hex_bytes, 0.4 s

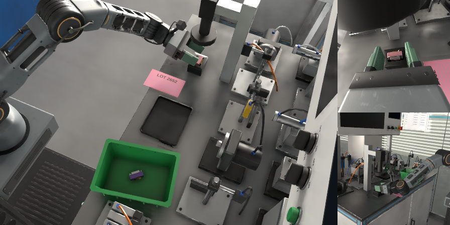R 146 835 759, 88 28 -39, -40 -2 -92, 52. Camera 1769, 5 85 53, 100 -6 0

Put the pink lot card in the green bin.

7B692956778288343590B
